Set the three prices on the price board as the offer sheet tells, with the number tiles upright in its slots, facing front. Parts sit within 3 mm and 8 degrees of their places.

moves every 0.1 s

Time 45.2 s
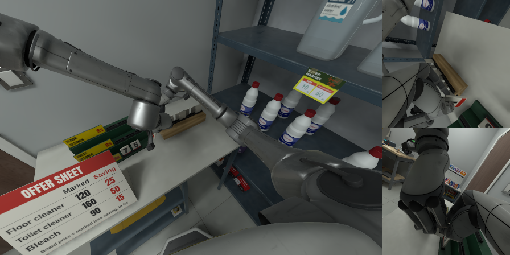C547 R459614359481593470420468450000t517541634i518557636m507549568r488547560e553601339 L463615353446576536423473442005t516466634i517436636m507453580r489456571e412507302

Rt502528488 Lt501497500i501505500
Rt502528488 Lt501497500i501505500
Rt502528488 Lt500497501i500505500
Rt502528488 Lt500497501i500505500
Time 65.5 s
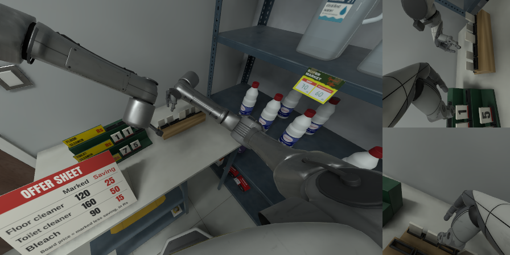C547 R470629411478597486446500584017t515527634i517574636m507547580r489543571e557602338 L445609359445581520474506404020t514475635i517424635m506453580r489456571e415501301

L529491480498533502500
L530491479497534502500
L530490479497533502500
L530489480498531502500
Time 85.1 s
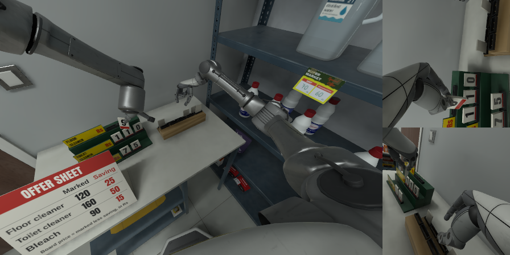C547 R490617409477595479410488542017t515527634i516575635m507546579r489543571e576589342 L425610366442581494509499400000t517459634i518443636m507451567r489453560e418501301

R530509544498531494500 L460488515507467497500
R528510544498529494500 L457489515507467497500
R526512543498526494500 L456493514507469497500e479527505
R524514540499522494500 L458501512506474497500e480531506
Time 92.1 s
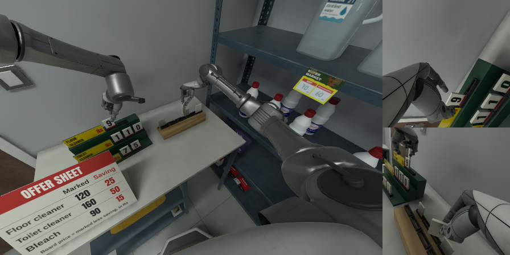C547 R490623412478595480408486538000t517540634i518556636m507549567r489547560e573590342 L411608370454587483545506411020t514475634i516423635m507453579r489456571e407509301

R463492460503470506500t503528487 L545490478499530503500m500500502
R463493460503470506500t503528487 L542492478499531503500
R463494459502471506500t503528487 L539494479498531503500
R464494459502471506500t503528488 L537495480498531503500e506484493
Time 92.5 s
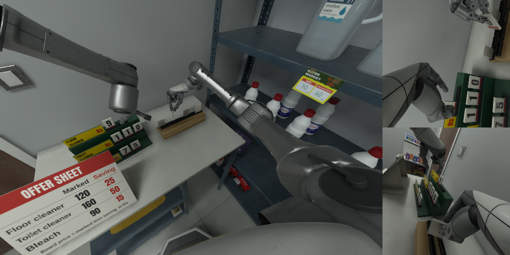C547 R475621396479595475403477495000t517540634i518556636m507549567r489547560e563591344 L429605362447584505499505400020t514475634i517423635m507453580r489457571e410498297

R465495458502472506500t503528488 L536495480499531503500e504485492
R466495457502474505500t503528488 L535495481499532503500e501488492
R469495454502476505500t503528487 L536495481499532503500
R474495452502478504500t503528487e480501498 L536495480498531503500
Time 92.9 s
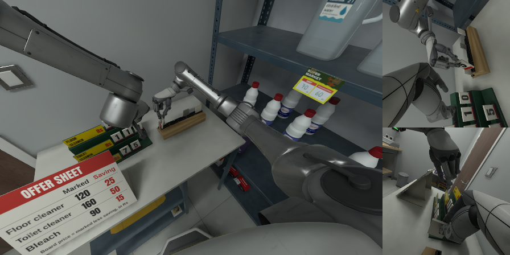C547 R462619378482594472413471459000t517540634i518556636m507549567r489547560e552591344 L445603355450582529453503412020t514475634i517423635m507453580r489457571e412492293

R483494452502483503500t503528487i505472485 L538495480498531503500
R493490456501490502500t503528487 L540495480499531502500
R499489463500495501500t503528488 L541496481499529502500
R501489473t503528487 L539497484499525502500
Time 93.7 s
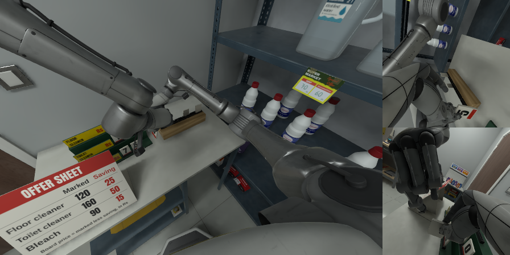C547 R459614358484594471420470448000t517540634i518556635m507549567r489547560e555596342 L469603347468581550413497450020t514475634i517423635m507453580r489457571e416489293

Rt503528487
Rt503528487
R500499498t503528487
Rt503528487
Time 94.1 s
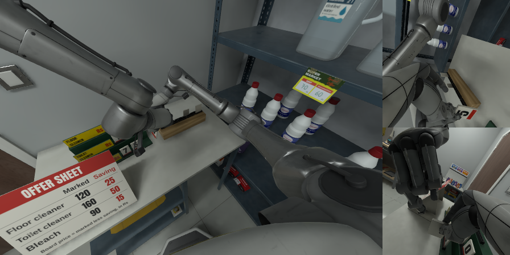C547 R459614358484594471420470448000t517540634i518556635m507549567r489547560e555596342 L469602347469581550413497450020t514475634i517423635m507453580r489457571e416489293

Rt503528488
R500500500t503528488 L500500500
R500500500t503528488
Rt503528487
Rt503528487
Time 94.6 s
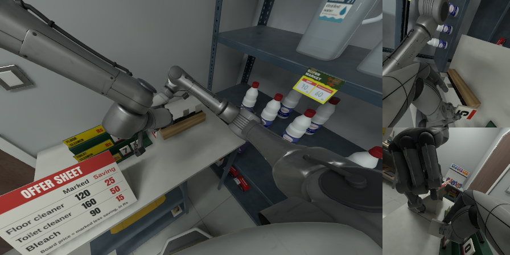C547 R459614359484594471420470448000t517540634i518556635m507549567r489547560e555596342 L470603347469581550413497450020t514475634i517423635m507453580r489457571e416489293

Rt504528487
Rt504528488 L500500500500500501500t500499500i499501500
Rt503528488 L497507503499496504500t501495500i500505500
Rt504528488 L495515508497492508500
Rt504528487 L492521511495490510500i500505500
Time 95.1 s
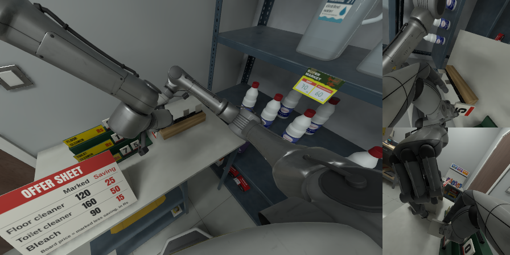C547 R459614359484594471420470448000t517540634i518556635m507549567r489547560e555596342 L468606349461580546417491445015t515471634i517427635m507453580r489457571e423489296

Rt504528487 L490522512495491510500t501496500i500505500e542506513
Rt504528487 L490519509498494507500i500505500
Rt504528488 L491513506t500497500i500505500
Rt504528488 L493507502t500497500i500505500
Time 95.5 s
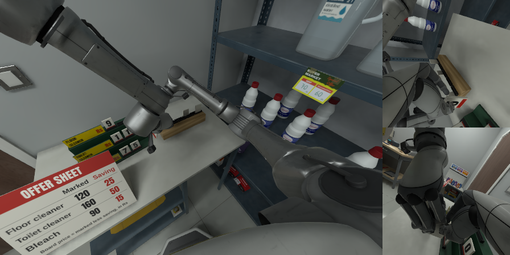C547 R459614359483594470420470448000t517540634i518556635m507549567r489547560e554596342 L463614353449577539423480439008t516468634i517432636m507453580r489457571e433493300

Rt504528488 L496501499500500500500t500497500i500505500
Rt504528488 Lt501496500i501506500
Rt504528487 L501499498t501496500i501506500
Rt504528487 Lt501496500i501506500
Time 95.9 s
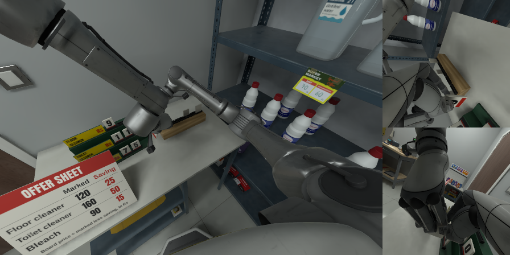C547 R459614359484594471420470448000t517540634i518556635m507549567r489547560e555596342 L463615353449577539423480439001t516464634i517438636m507453580r489457571e433493300

Rt504528487 Lt501496500i501506500
Rt504528488 Lt501496500i500501499
Rt504528488 Li500500499
Rt504528488 Lt500497499i501509497
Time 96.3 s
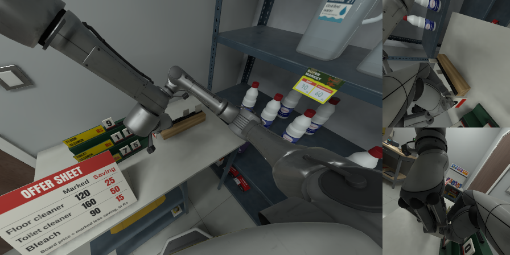C547 R459614359484594471420470448000t517540634i518556636m507549567r489547560e555596342 L463615353449577539423480439000t517460634i518441636m507453580r489457571e434493300

Rt504528488 Lt501485495i503519493m500500498r500500498
Rt504528487 Lt503474489i505528487m500500496r500500497
Rt503527488 Lt504469486i506529486r500500497
Rt503527488 Lt504469486i506528486m500500497r500500497
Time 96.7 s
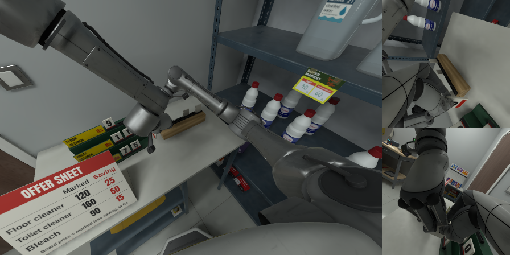C547 R459614359483594471420470448000t517541634i518556636m507549567r489547560e554596342 L463615353449577539423480439000t517460634i518445636m507453577r489457569e433493300

Rt503527488 Lt504470486m500500497r500500497
Rt503521492i504478490 Lt504471486m500500497r500500497
Rt501507498i501492497 Lt503471487i506529485m500500497r500500497
Rt500499500i500501500 L499498498t503471487m500500497r500499497
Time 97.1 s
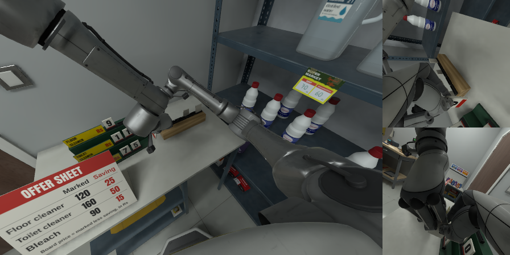C547 R459614359483594470420470448000t517540634i518557636m507549567r489547560e555596342 L463615353449577539423480439000t517460634i518444636m507453573r489457565e433493300

R500498499 Lt503471487m500500497r500499497
R500496499t500499500 L500498499t503471487m500500497r500499497
R501490501i500500499 L500498499t503471487m500499497r500499498
R503485505t500497499i500502499 L499499498t503471487
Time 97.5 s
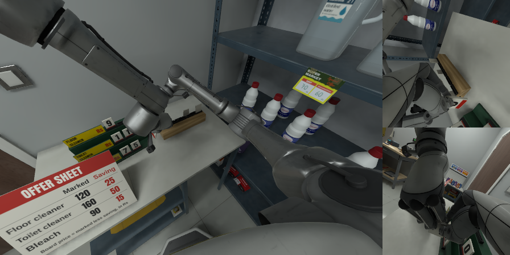C547 R459613359484594471420470448000t517539634i518559636m507549567r489547560e555595342 L463615354449577539423480439000t517460634i518444636m507453570r489455562e434493300

R505485512500504499500t499493500i499508499m500499503r500499503 L497504497t503471487m500499498r499498499
R508489520499509498500t499490500i499513499m500499505r500499506 L492509498500499499500t503471487
R510494525498518497500i499512500m500499509r500499506 L482507505501492499500t503471487
R511499527497528495500i499506500r500499506 L473501513503483498500t503471487
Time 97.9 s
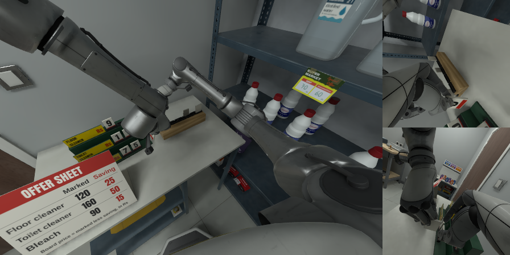C547 R462608367482594471413471460013t515530634i517571635m507547573r489546566e558592344 L459617354448577537426481435000t517460634i518444636m507452568r489453560e431495301

R512500526496533493500t500500501r500498505 L468495518505475497500t503471487
R511500523496534493500m500500502r500498504 L467491521505470496500t503471487
R510500521497534494500t500501500m500500502 L468489522505467496500t503471487
R510502521497534494500m500500502 L469489521506467496500t503471487
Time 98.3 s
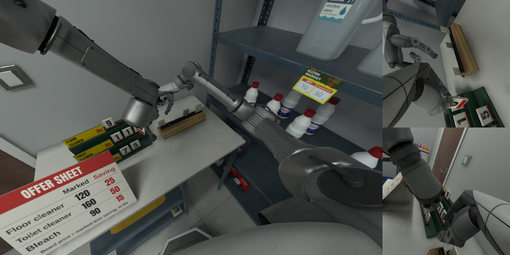C547 R467608379479595475402480508014t515530635i516573635m507547577r489543571e569593342 L445615363441579518459490409000t517460634i518444636m507452568r488453560e427498302

R509501521497534494500m500500502 L471489521506467496500t503471487
R509501520497533493500m500500502 L471489521506467496500t503471487e487519507
R509501521497533493500 L470489521505467496500t503471487e485522508
R509502522497533493500 L468491520505467496500t503471487e490523509
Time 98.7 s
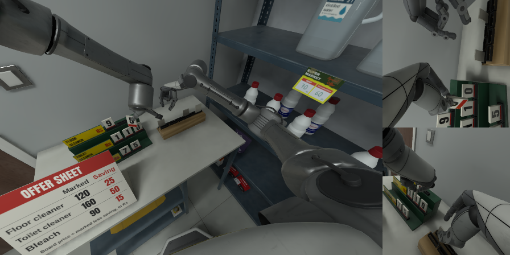C547 R471609389477595481417491555014t515530634i516573635m507547580r489543571e573594340 L432610371443582495507498400000t517460634i518444636m507452568r488453560e423503304

R511503523497532494500 L466492521506467497500t503471487
R512504522498528495500 L465494521506469497500t503471487
R511508516499519496500 L464497520505471497500t503471487
R508511510500509497500 L465502518504475497500t503471487
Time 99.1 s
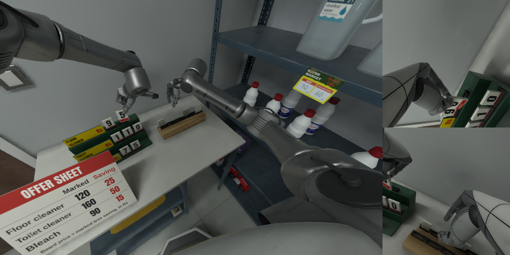C547 R476611399477596486444499583014t515530634i516573635m507547580r489543571e572595340 L418608380455586476552503415000t517460634i518444636m507452568r488453560e420513307

R504508503500503499500 L476509511503485499500t503471487
L488512504502494500500t503471487
R501499498 L496508500t503471487
Lt503471487
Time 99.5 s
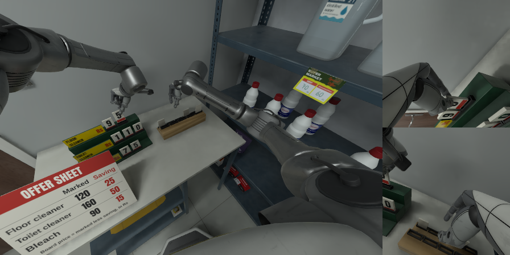C547 R478613400478596486446500584014t515530634i516573635m507547580r489543571e573596339 L412613383460587472564505423000t517460634i518444636m507452568r488453560e420520309

Lt503471487
Lt503471487
Lt503471487
L499501498502498501500t503471487
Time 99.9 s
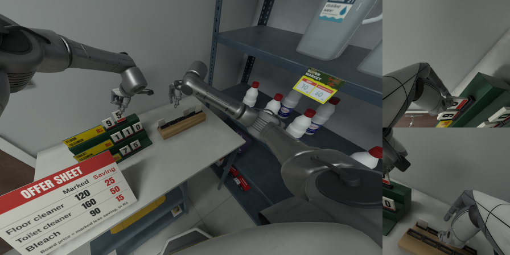C547 R478614400478597486446500584014t515530634i516573635m507547580r489543571e573596339 L412613384460587472564505423000t517460634i518444636m507452568r488453560e420521310

L499502497503497502500t503471487i506529486
L500502497t503471487
L500503498t503471487
L499505498t503471487
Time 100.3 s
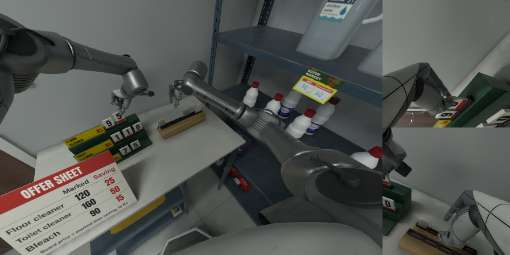C547 R478613400478597486446500584014t515530634i516573635m507547580r489543571e573596339 L412614383459587473566508425000t517460634i518444636m507452567r488453560e421521310

L499506498t503471487
L499507499t503471487
L499507499t503471487
L500505498t503471487
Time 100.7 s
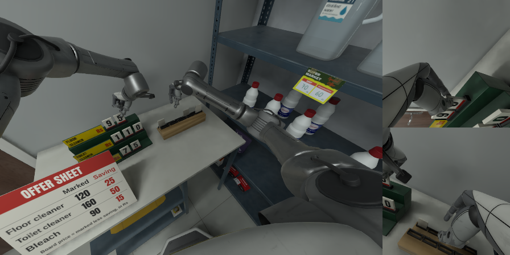C547 R478614400478597486446500584014t515530634i516573635m507547580r489543571e573596339 L412617383459587473566508425000t517460634i518444636m507452567r488453560e421524311

L500501498t503471487
Lt503471487
Lt503471487
Lt502478491i504522490
L499501498t500492498i501508498
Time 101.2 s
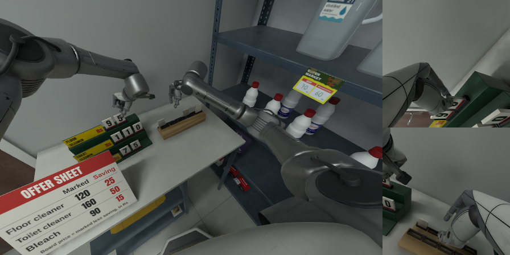C547 R478614400478597486446500584014t515530634i516573635m507547580r489543571e573596339 L412618383459587473566508425000t517460634i518444636m507452567r488453560e421524311

Lt500501500i500499500
hold
Li500499500
Lt500500499i500498500
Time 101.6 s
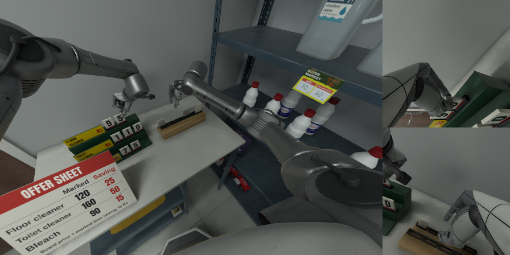C547 R478614400478597486446500584014t515530634i516573635m507547580r489543571e573596339 L412618383459587473566508425000t516463634i518444636m507452567r488453560e421524311

L499499498t500501499i499495500
L499497498t499505499i498488499m500501504r500501503
L500493498t499509500i498481498m500501506r500501505
L500484498t498511500i498479498m500501506r500501506
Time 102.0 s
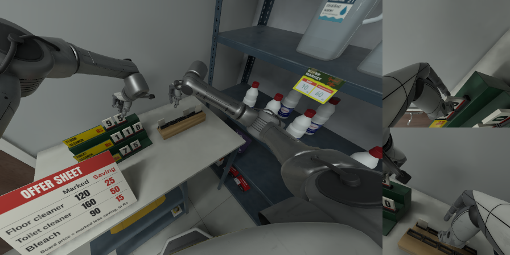C547 R478613400478597486446500584014t515530634i516573635m507547580r489543571e573596339 L412617383459587473566508425007t516468633i517436635m507453571r489454563e421523311

L499476497t498511501i499487500r501501506
L496469491t498510500i500492501m500502505r501501505
L494467482t498510500i500494501r501502504
L489469470t498510500i500492500m500501504r500501503
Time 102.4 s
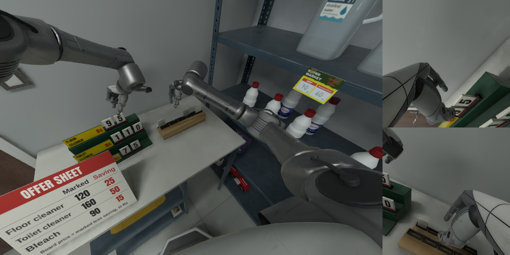C547 R478614400478596486446500584014t515530634i516573635m507547580r489543571e573596339 L410605380459587474565508425027t513481634i516420635m507455577r490456570e418513307

L485473459t498511500i500490500m500498503
L483476453i501492500e469473475
L483478452499499500500t499504500i500495500e469478474
L484482456t500499500i500498500
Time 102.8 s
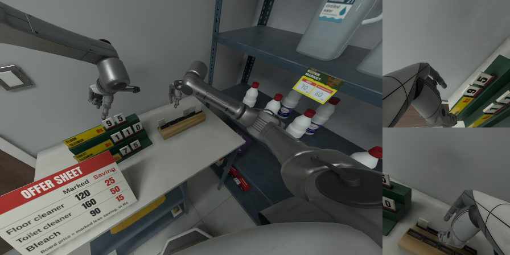C547 R478614400478597486446500584014t515530634i516573635m507547580r489543571e573596339 L404595362459587475565509425043t512491634i516410635m507453580r489456571e406499295

L486485461
L491488472
R500499499 L495490483
L498494492
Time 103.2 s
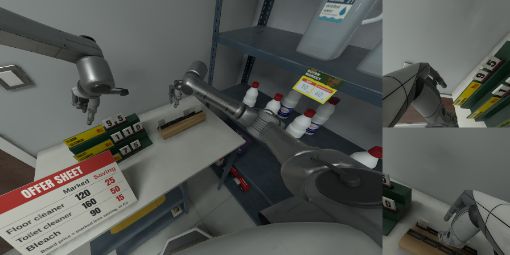C547 R478613400478597486446500584014t515530634i516573635m507547580r489543571e573596340 L400590350459587474565509425042t512489634i516409635m507453580r489456571e400492287

hold
hold
hold
L500499498
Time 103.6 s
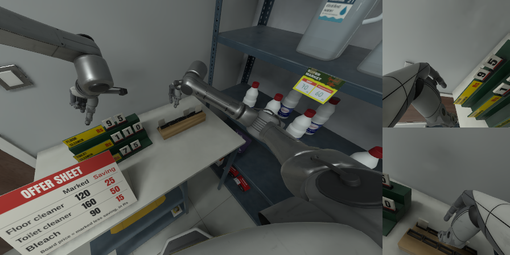C547 R478613400478597486446500584014t515530634i516573635m507547580r489543571e573596339 L400589350459587473566508425042t512489634i516409635m507453580r489456571e399492286

hold
hold
L500499498
hold
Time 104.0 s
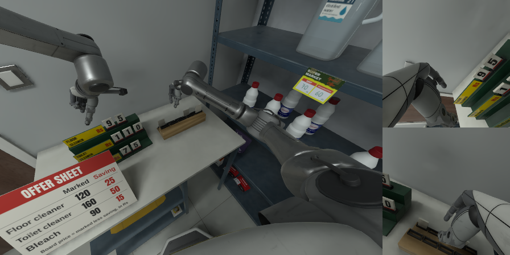C547 R478613400478597486446500584014t515530634i516573635m507547580r489543571e573596340 L400589349459587473566508425042t512489634i516409635m507453580r489456571e399492286

hold
hold
hold
hold
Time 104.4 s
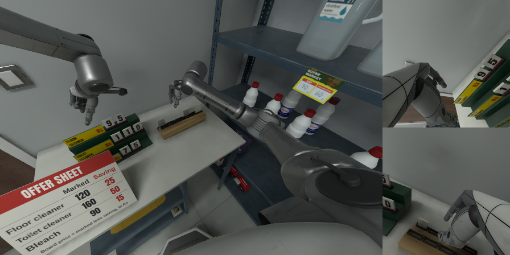C547 R478613400478597486446500584014t515530634i516573635m507547580r489543571e573596339 L400589349459587473566508425042t512489634i516409635m507453580r489456571e399492286

done
